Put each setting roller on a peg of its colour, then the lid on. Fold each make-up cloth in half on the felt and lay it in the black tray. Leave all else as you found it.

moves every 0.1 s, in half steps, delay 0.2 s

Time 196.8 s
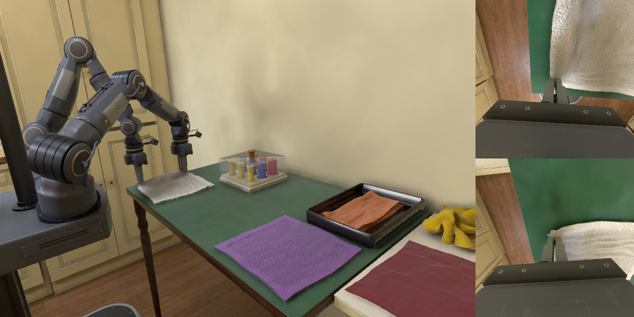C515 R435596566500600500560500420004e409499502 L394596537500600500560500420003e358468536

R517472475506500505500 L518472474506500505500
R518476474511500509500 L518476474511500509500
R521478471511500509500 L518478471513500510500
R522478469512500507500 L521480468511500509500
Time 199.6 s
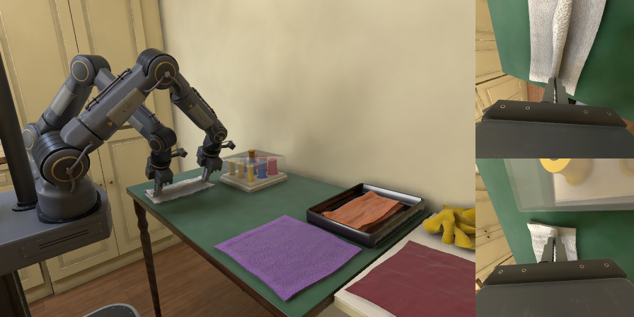C515 R461596530472588537553547429004e445491461 L421596502471588537553547429003e385488494

R498498499
hold
hold
hold
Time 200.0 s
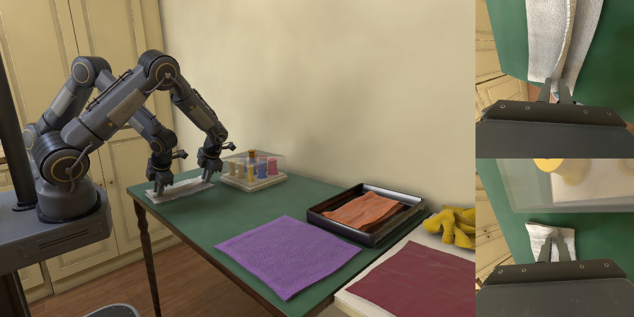C515 R461596530472588537553547429020e445491461 L421596502471588537553547430022e385488494

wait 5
R496498502 L496500502
R495498503 L495500503
hold
hold
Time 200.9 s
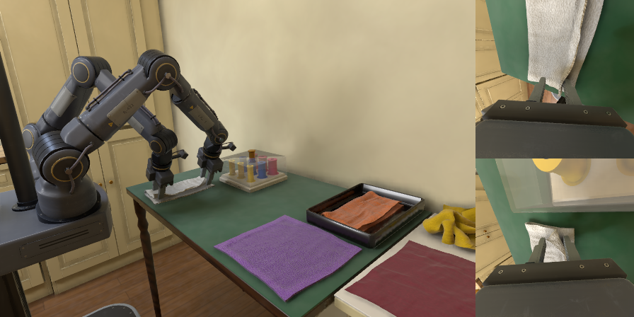C515 R461596530472588537553547429036e445491461 L421597502471588537553547430036e385488494

hold
L498498499500500497500
R499498502497500498503 L498498499498500496503
R498498503494500495500 L497498500494500495500
R496500505489500491507 L496498502491500493506
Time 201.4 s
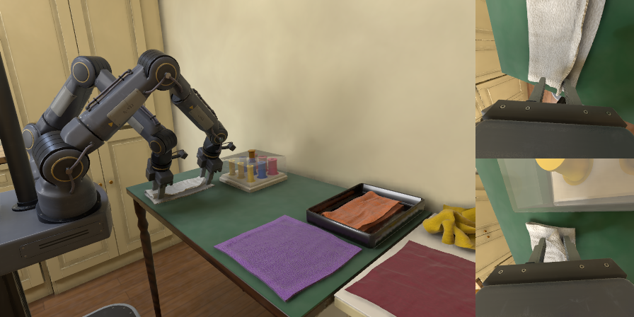C515 R461596530472588537553547429036e445491461 L420597502471588537553547430036e385488494

R496500505486500489500 L497498500486500489500
R496498505483500486511 L497498498483502486510
R496496505481500485500 L497500498481502485500
R496498505481500485503 L497500498481500485503
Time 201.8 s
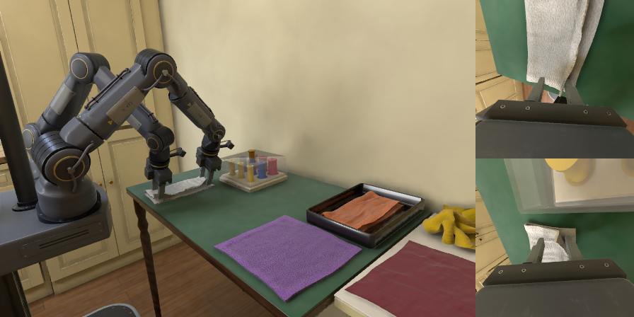C515 R461597531476592531555539426043e442489466 L420596502476592531556539427042e383484497

R498500503483500486500 L498500499481500485500
R497500500484500488500 L498500499484500488500
R497500500487500490500 L498500499487500490500
R499502502489500491500 L500502497489500491500
